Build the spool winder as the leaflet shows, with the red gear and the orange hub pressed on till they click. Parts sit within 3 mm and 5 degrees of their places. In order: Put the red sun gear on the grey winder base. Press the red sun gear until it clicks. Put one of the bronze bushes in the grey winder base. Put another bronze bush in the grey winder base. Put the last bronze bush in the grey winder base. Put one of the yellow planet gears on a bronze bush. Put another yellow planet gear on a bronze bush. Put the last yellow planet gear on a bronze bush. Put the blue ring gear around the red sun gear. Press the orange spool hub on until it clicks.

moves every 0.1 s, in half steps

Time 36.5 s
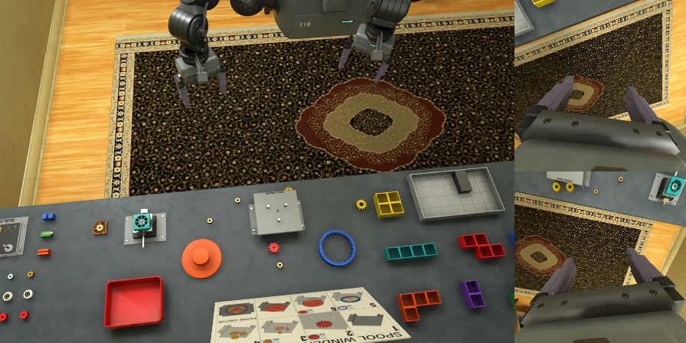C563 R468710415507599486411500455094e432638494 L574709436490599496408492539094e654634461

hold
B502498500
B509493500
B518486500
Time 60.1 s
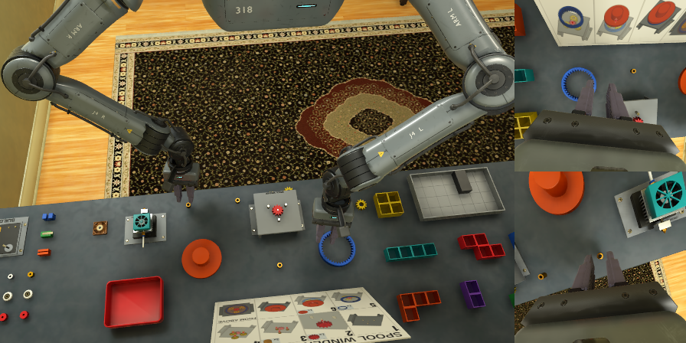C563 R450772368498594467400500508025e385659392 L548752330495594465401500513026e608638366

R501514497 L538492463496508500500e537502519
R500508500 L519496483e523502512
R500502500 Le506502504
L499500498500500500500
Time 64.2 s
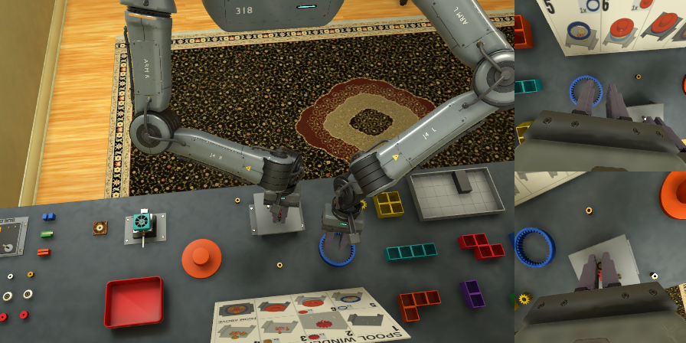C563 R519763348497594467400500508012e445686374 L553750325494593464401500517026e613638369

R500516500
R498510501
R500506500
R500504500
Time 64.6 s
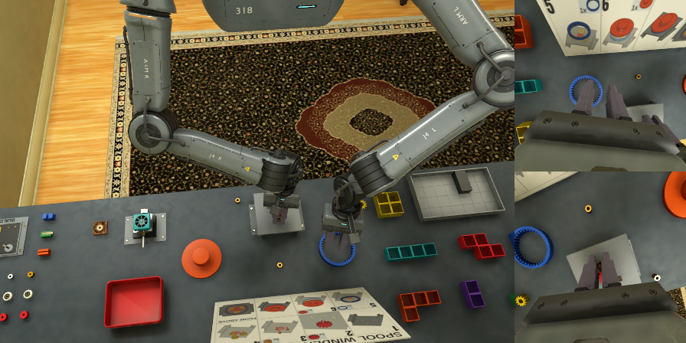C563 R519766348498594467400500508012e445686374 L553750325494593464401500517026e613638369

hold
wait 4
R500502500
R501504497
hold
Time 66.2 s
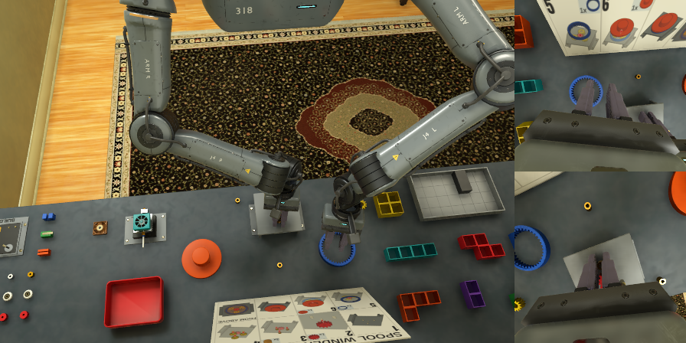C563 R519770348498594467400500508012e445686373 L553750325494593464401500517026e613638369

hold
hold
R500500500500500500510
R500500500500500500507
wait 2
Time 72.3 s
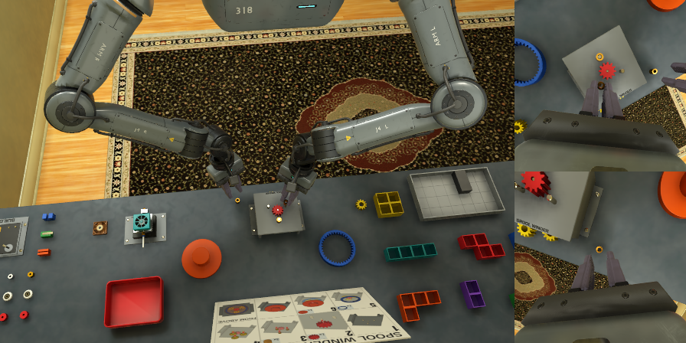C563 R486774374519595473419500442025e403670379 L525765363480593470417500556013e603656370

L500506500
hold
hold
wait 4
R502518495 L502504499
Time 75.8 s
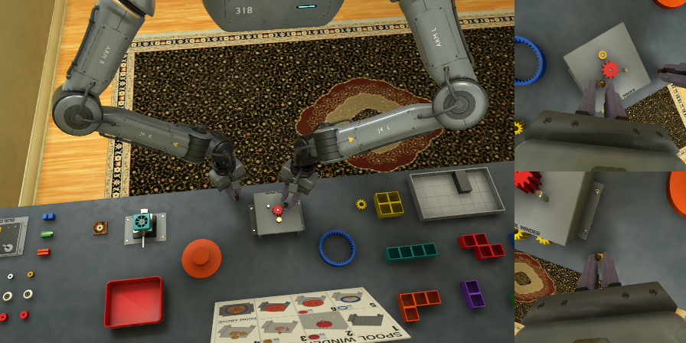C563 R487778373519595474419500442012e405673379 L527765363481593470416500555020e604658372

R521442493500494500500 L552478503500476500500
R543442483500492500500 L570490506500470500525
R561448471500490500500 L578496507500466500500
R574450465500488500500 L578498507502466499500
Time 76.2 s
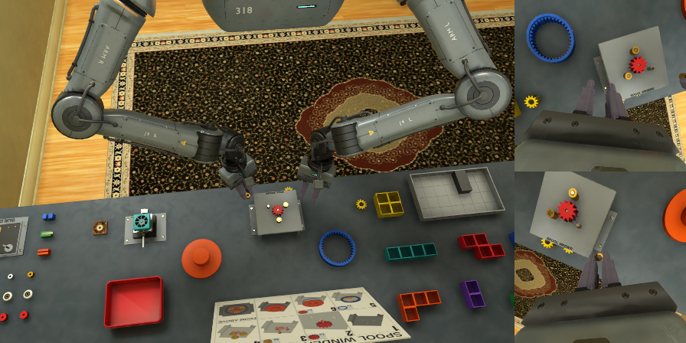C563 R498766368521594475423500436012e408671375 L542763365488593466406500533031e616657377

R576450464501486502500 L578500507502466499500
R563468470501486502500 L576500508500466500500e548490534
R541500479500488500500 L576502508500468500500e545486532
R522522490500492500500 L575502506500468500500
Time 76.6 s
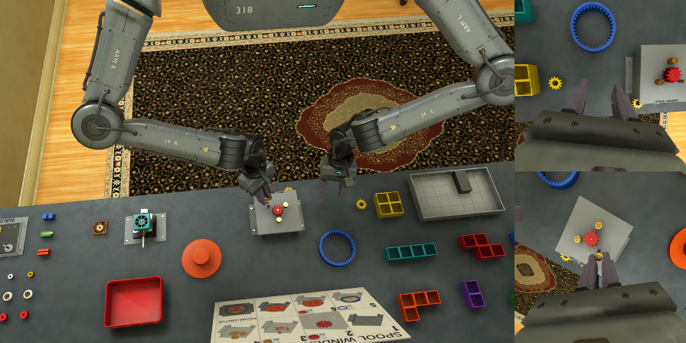C563 R509762362523595477429500429012e419671369 L559763366497594465400500508045e627654385

R509526496 L576502508500466500500
R502520499 L576506508500466500500
R498514501 L573514507502468499500
R498508501 L569522509502468499500
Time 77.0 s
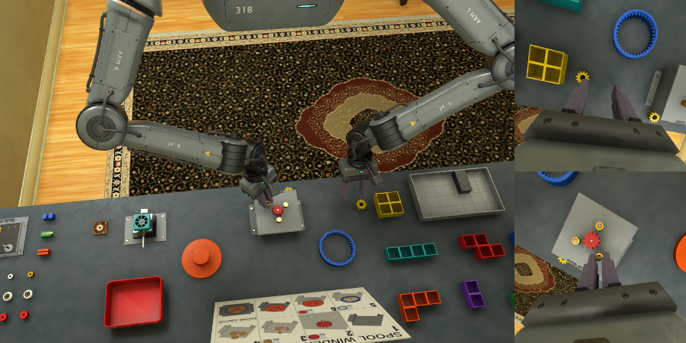C563 R510766362523595477430500429012e421673369 L576765368506594466402500482045e636653394

R500504500 L567528508500468500500
L550532504500474500500
L523530498e496510500
L504524494e491506489
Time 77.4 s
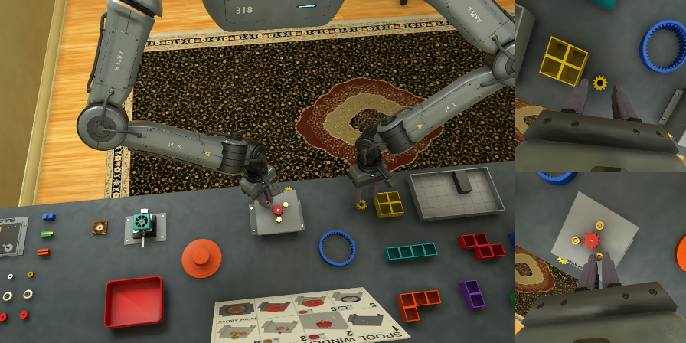C563 R510766362523595477430500429012e421673369 L585772368511594468405500468045e638654398

L500518496
R500500500 L502510499
L500504500
hold
hold
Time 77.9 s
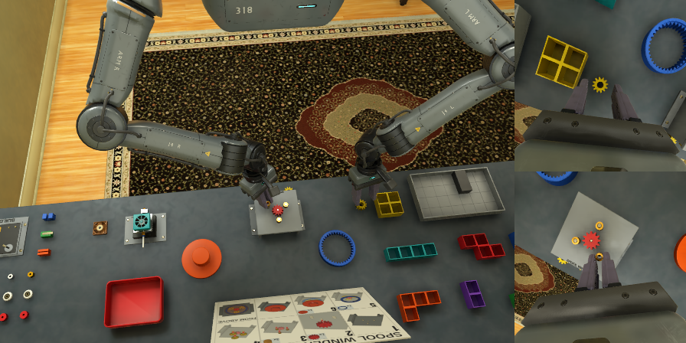C563 R510766362523595477430500429012e421673369 L585774368511594468405500468045e637655397

R502502499 L498520496
R504504498 L499538492
L499538492
R500504500 L501530493500500500467e490520502
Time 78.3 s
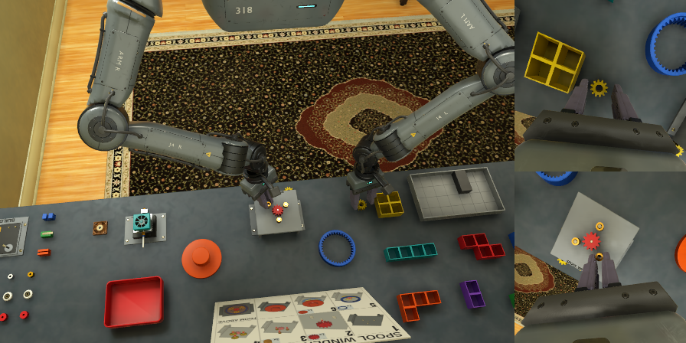C563 R511767362523595477430500429012e422673369 L585779367511594468405500468045e634659395

R500506500 L502520495
R500508500 L501510497
R499510498
R500514500 L500502500
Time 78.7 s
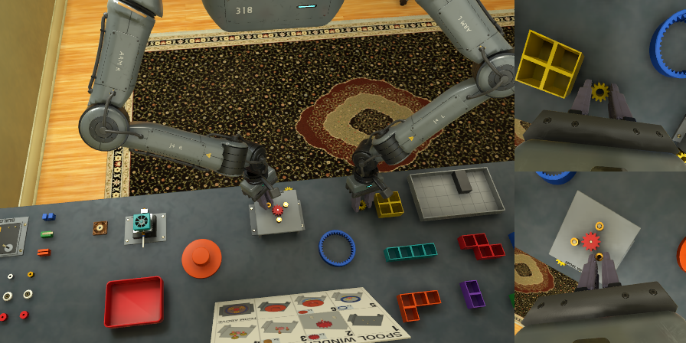C563 R511768362523595477430500429012e422674369 L585783366511594468405500468032e633661396

R500512500
R500508500
R500504500
R500502500
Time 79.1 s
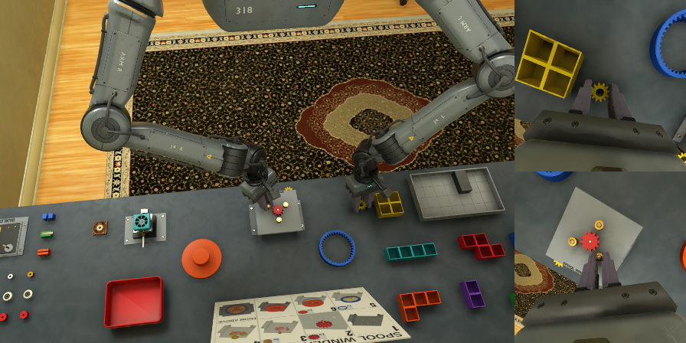C563 R511770362523595477430500429012e422675369 L585783366511594468405500468032e633661396

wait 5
R500500500500500500510
R500500500500500500507
hold
hold
hold
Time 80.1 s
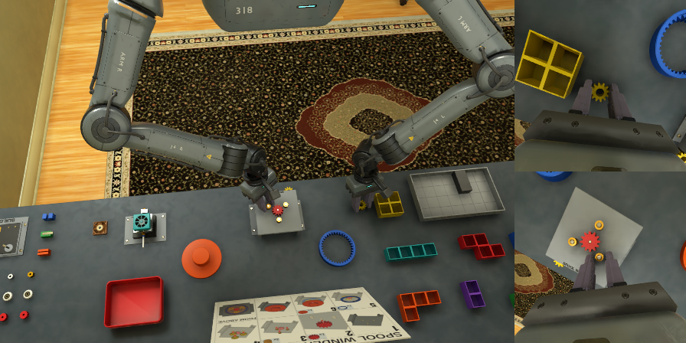C563 R511770362523595477430500429022e422675369 L585783366511594468405500468032e633661396

hold
R498488501 L496490502
R495470502 L491468504
R477458508500506500500 L469458499500502500500
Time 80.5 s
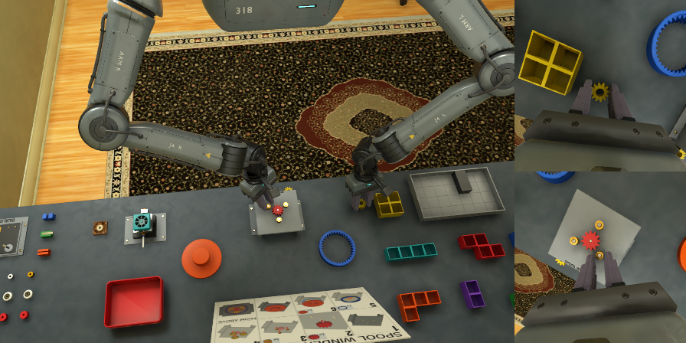C563 R510767362523595477430500429019e421674369 L584780366511594468405500468032e634660396

R451458517501516502500e455480507 L437464486500506500500
R430462525503522501525 L413470477500508500500
R424464527503522501500 L407470473500508500500
R423464530501522502500 L408472475500508500500
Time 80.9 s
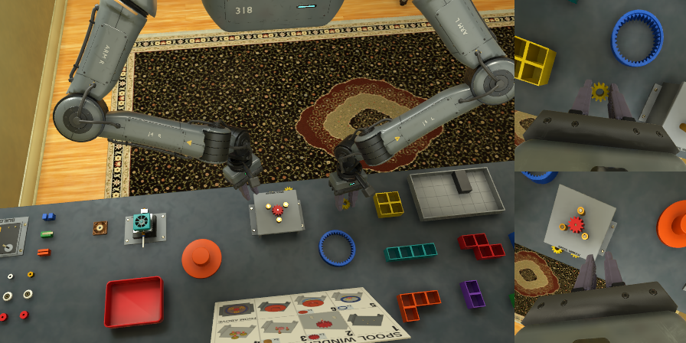C563 R497758367519595475420500439019e409669373 L567772362509594467404500473032e627662390

R426466531501522502500 L408472475500508500500
R434470525503520501500 L408472475500508500500e431520458
R451478517503516501500 L410470474500508500500
R470486511501510502500 L409470473500508500500
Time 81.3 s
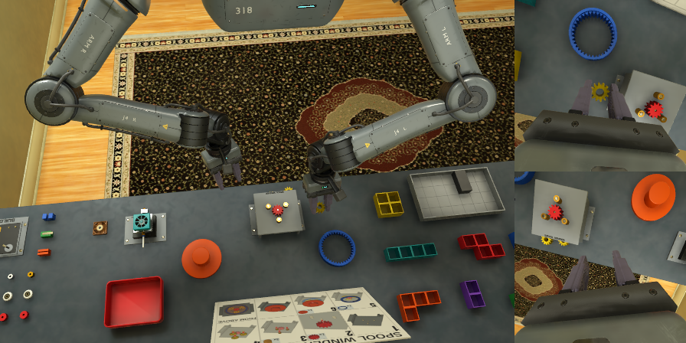C563 R482751372515595474412500452044e397664379 L547766356507594466402500479032e613667382

L408472475502508499500
L408472475499508498500
L410470474499508498500
L426486481500508500500
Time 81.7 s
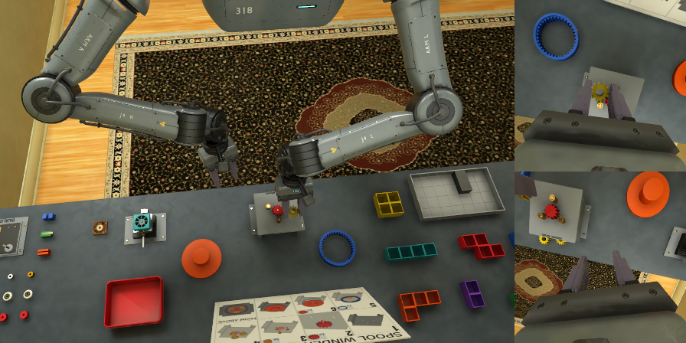C563 R481751373514595473411500454044e396664380 L526759351505594466401500486032e594670375

L450514487500508500500
R501500502 L475528494
L490526498
L499520498
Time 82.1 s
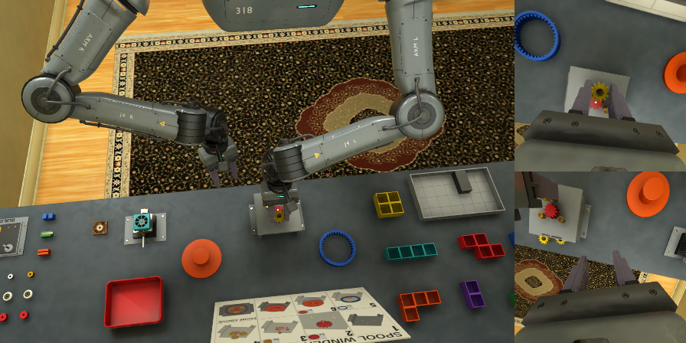C563 R481751373514595473411500454044e396664380 L519763349504594466401501489032e587672374

L502514499
L502508499
L500504500
L501502502500502500500
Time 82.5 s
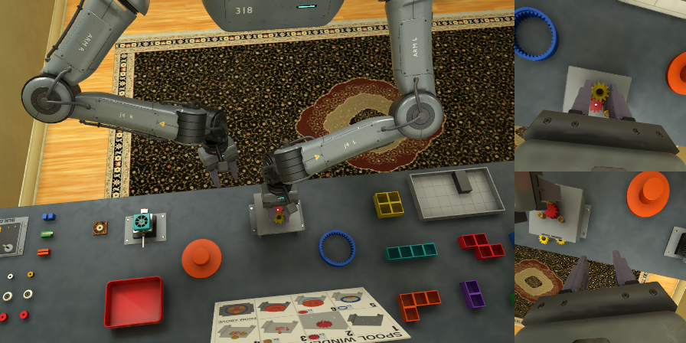C563 R481751373514595473411500453044e396664380 L519766349504594466401500489032e587672375

hold
hold
hold
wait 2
L501502497
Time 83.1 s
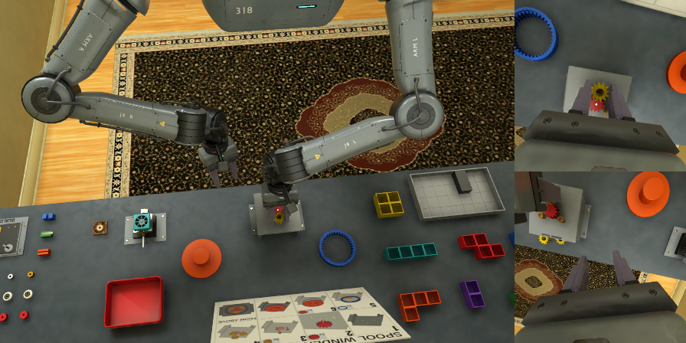C563 R481751373514595473411500453044e396664380 L519766349504594466401500490032e588672375

L503502497500498500500
L501502497
L500504500
L500506500
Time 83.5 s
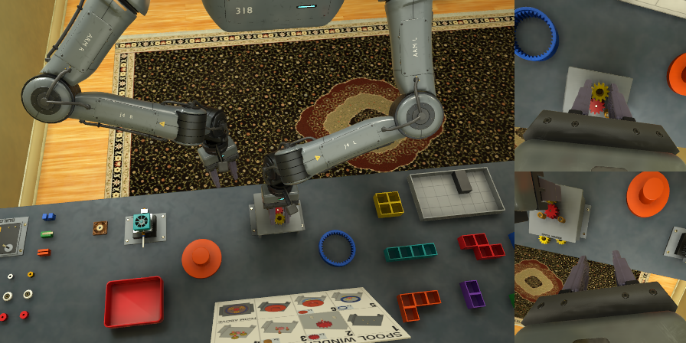C563 R481751373514595473411500453044e396664380 L519766349504594466401500489032e588672375

L500506500
L501508502
L501514502
L501520502
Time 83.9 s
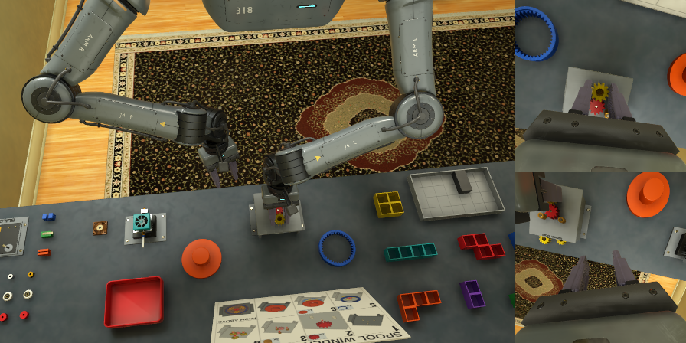C563 R481751373514595473411500453044e396664380 L519767348504594466401500489032e587672375

L501524502
L500526504
hold
hold
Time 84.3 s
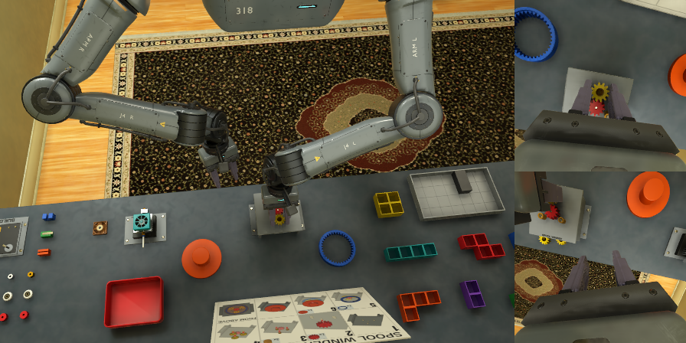C563 R481751373514595473411500453044e396664380 L519767348504594465401501489032e587673375

hold
L501512506501498502500
L501504506501496502500
L500502504
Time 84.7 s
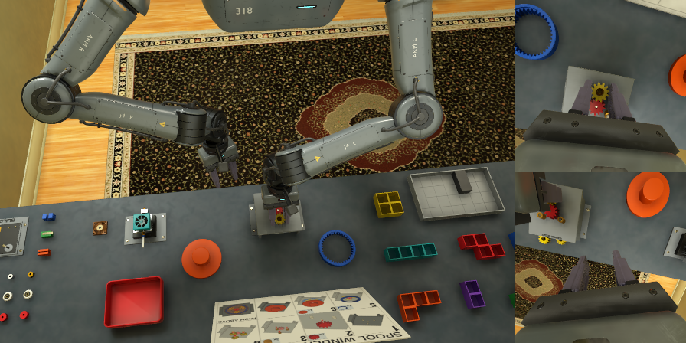C563 R481751373514595473411500454044e396664380 L519768349504594466401500487032e587673375

L498500501
L497498499500504500500
L499500498500506500500
L502500499500506500500
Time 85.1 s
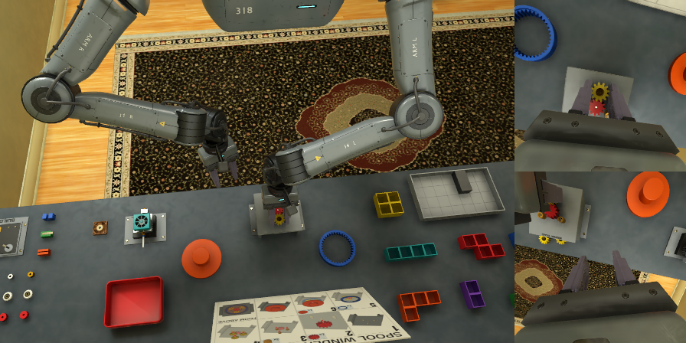C563 R481751373514595473411500454044e396664380 L519768348503594466400500490032e588673375

hold
L501502502500500500500
L501502502500496500500
L501504502
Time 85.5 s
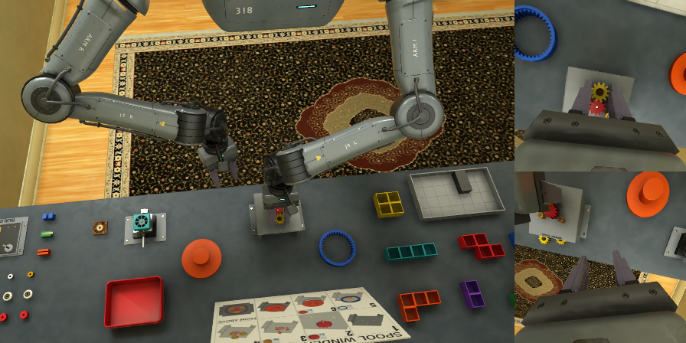C563 R481751373514595473411500453044e396664380 L520768349504594465401500489032e588672375

L498506501
hold
L500502500
hold
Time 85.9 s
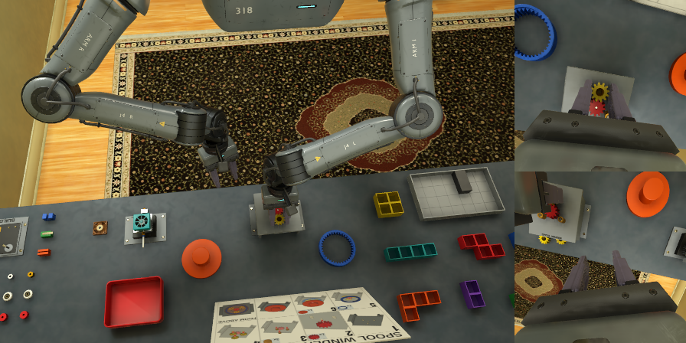C563 R481751373514595473411500453044e396664380 L519768349504594465401500489032e588673375

hold
hold
L500494500
L500488500
L500486500
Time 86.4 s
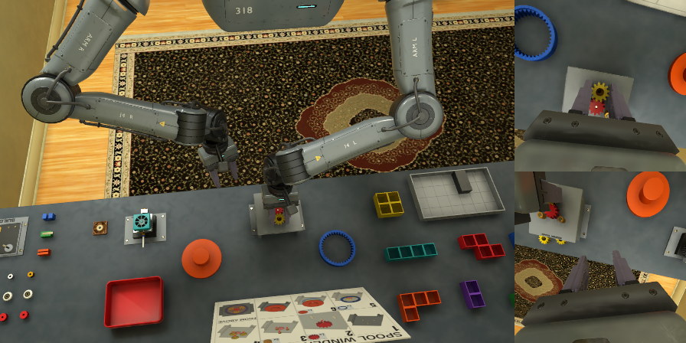C563 R481751373514595473411500453044e396664380 L519767349504594466401500489032e588673375

L500490500
L500494500
hold
hold
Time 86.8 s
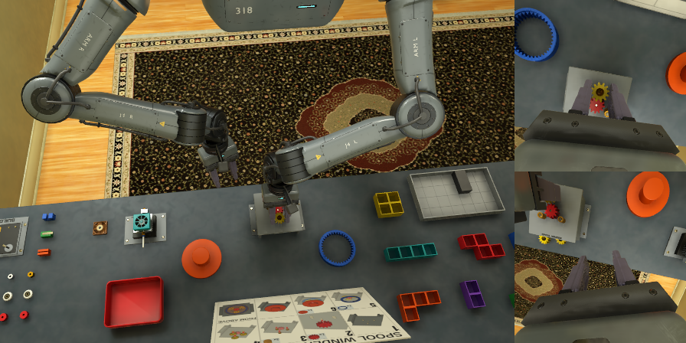C563 R481751373514595473411500453044e396664380 L519766349504594466401500489032e588672375

hold
hold
L502500499491500500500
L502502499480500500500
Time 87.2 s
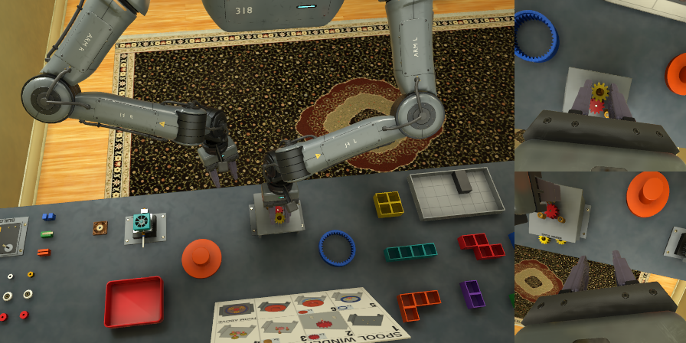C563 R481751373514595473411500453044e396664380 L519766349504593463401500489032e588672375

L502502499477498497500
L502500499478498499500
L498500501487500499500
L500504500
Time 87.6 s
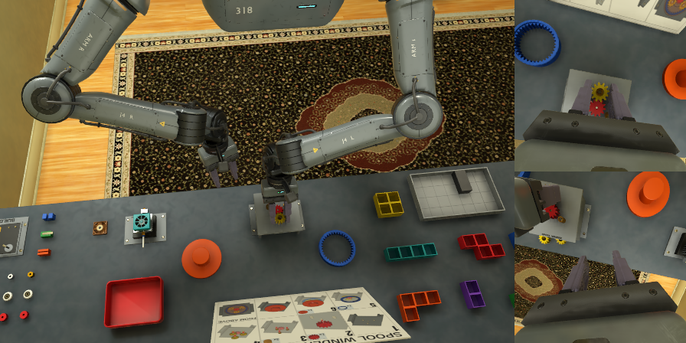C563 R481751373514595473411500453044e396664380 L520766349505586450401500489032e588673375

L498506501
L501506502
L501508502
L500508500
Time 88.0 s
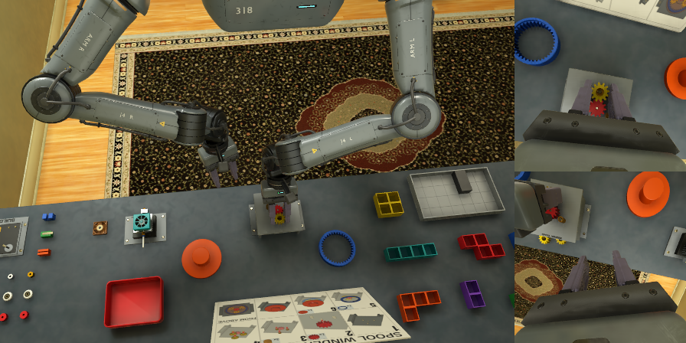C563 R481751373514595473411500453044e396664380 L520768349506586450401500489032e587673375

hold
hold
hold
L500506500
L500510500
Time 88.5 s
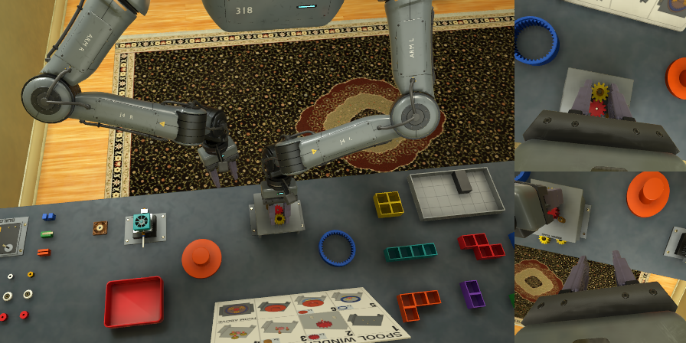C563 R481751373514595473411500453044e396664380 L519769349506586450401500489032e587673375

L500508500
L500506500
hold
L499500503498500501510
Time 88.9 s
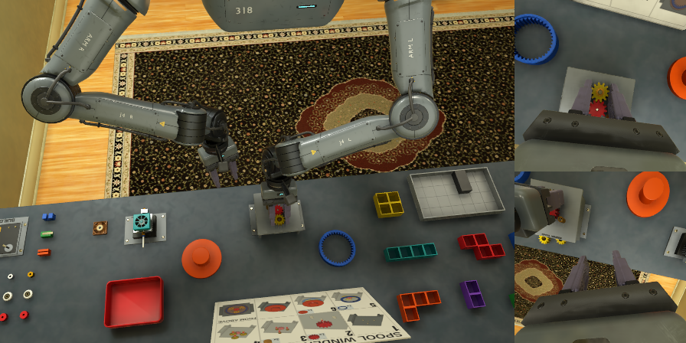C563 R481751373514595473411500453044e396664380 L519770349505586450401500489032e587673375

L499498503498500501506
hold
hold
hold
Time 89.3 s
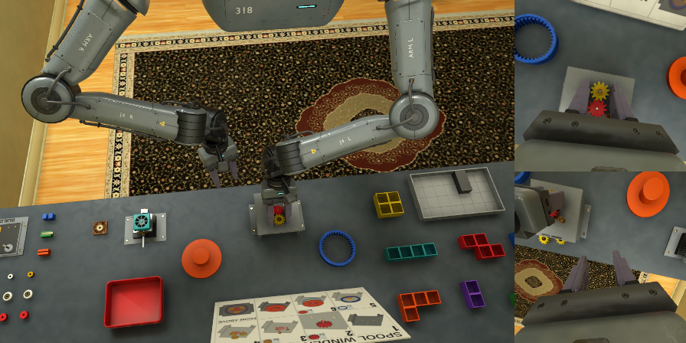C563 R481751373514595473411500453044e396664380 L519770349505586449401499489038e587673375

hold
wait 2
L500476500
L502454505502500499500e516498502
L510458528504502500500
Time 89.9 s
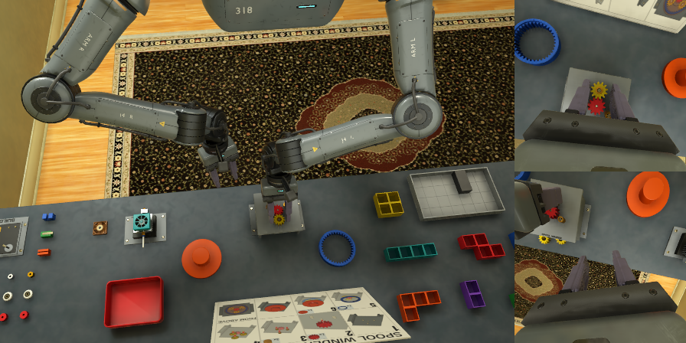C563 R481751373514595473411500453044e396664380 L520764350505586450401499489038e589673375

L514474557509504500507
L521494582513504499500
L525510596515504500500
L526516598515504500500
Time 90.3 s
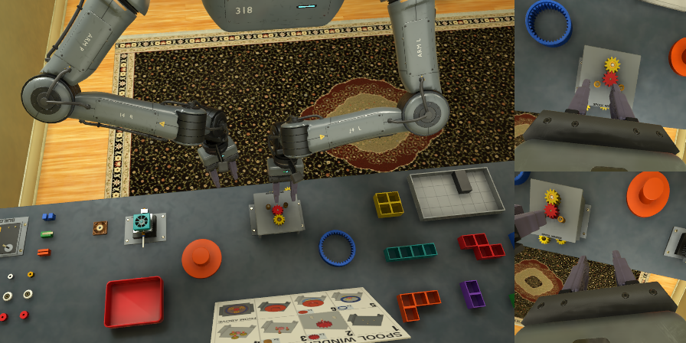C563 R481751373514595474411500453044e396664380 L524762366503590457400500492038e595678382

L527518591513506501500
L518530566513504501500
L511540535513504499500
L504538509
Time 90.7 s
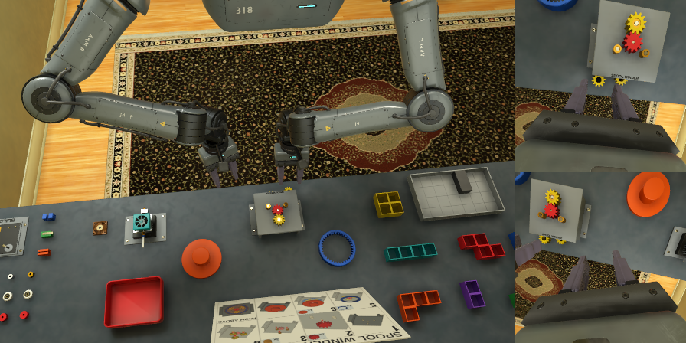C563 R481751373514595473411500453044e396664380 L528768381502594467400500495045e599680385

L503532497
L500522496
L498514496501500502500
L499506498
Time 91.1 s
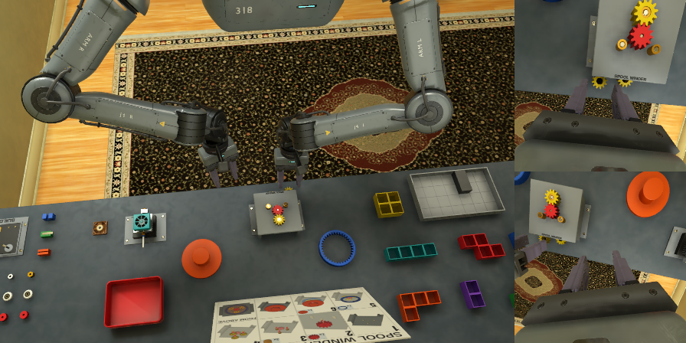C563 R481751373514595473411500453044e396664380 L528773381502594467400500496045e599679384

L502502499
hold
hold
L500518496
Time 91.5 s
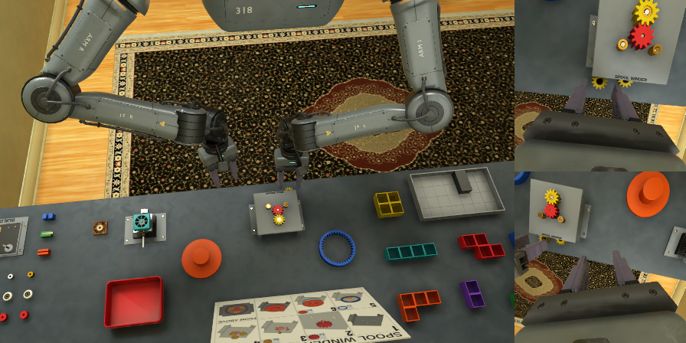C563 R481751373514595473411500453044e396664380 L528775380501595467400500496045e599678383

L500536491
L500538489
L501532493500500500466
L501522497
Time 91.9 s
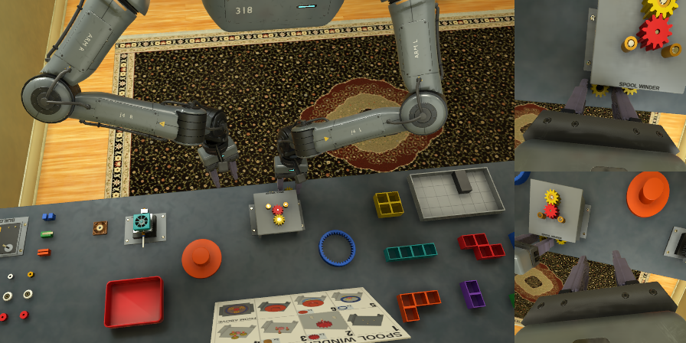C563 R481751373514595473411500454044e396664380 L529782378501595467400500496045e596678382

L499510498
L500504500
hold
hold
hold
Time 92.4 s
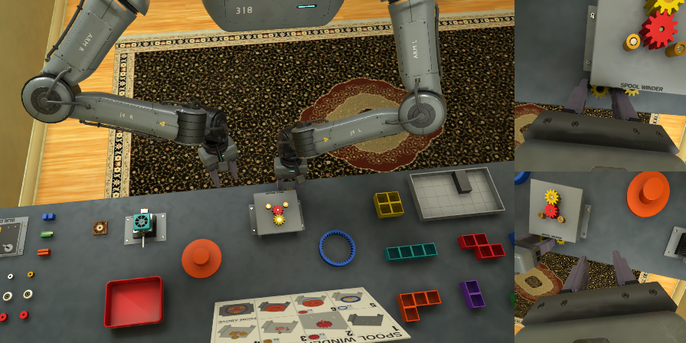C563 R481751373514595473411500453044e396664380 L529783378501595467400500496045e596678382

hold
hold
L500500500500500500467
hold
hold
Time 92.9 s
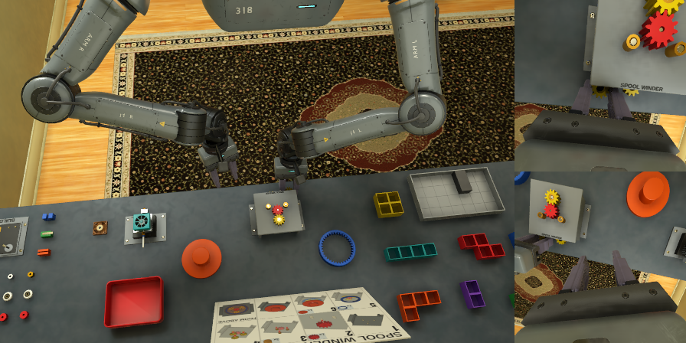C563 R481751373514595473411500453044e396664380 L529783378501595467400500496032e596678382

L500474504
L498448510
L499434513e517502510
L500432515e513508514
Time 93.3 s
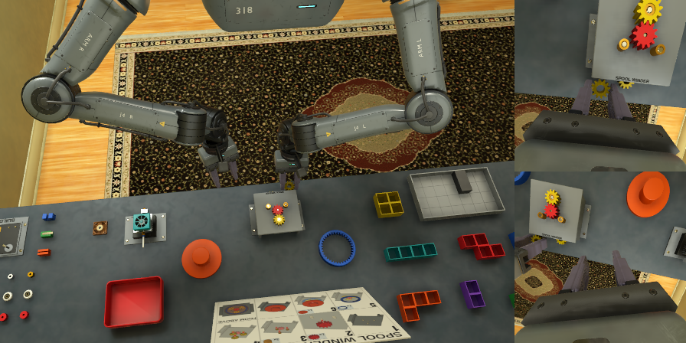C563 R481751373514595473411500453044e396664380 L528774380501595468400500496032e599678383

L500438509
L499448503499504498500
L496466491499518498500
L495482483500530500500
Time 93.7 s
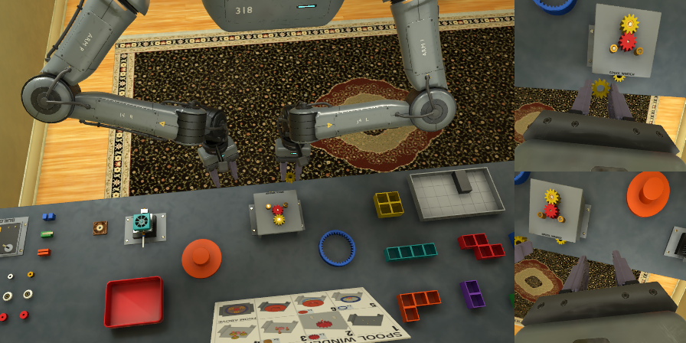C563 R481751373514595474411500453044e396664380 L528762381499594467400500502032e601679385

L496490476500534500500
L495494474500536500500
L492498473501536502500
L495498474501536502500
